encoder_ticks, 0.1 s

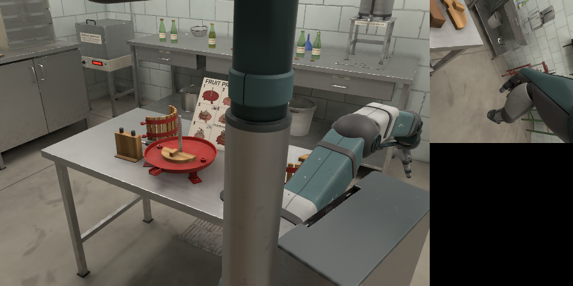R joints 87 56 51 31 -32, 93 -778 126, -31 -16 -94, 46 -89 0, 32, tips 15 14 124, 15 79 126, 7 43 74. Torso joints 518. Base. Camera -233 375 716, 66 -60 -44, -67 -74 1
3039,2690,2630,2403,1689,32,15,14,124,15,79,126,7,43,74,518,0,0,2048

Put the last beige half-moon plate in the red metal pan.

3039,2690,2630,2403,1689,32,15,14,124,15,80,125,7,43,74,518,25,0,2043
